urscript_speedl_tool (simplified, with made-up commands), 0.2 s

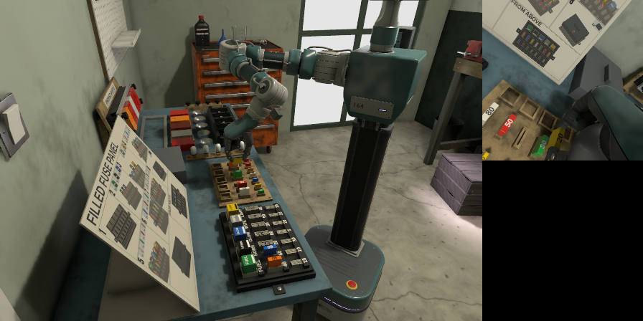R -12 462 805, -1 100 0, -97 -1 -22, 12, tips 16 27 124, 16 65 125, 6 43 65, -10 41 58, -22 41 52. Camera 556, 0 51 86, 100 0 0

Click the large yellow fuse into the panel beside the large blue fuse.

speedl(in_tool([0.217, 0.003, 0.000, 0.00, 0.00, 0.00]), a=5)
rq_move(255)
set_thumb([0.000, 0.000, 0.000])
set_index([0.000, 0.000, 0.000])
set_middle([0.000, 0.005, -0.007])
set_ring([0.000, 0.000, 0.000])
set_little([-0.002, 0.004, -0.009])
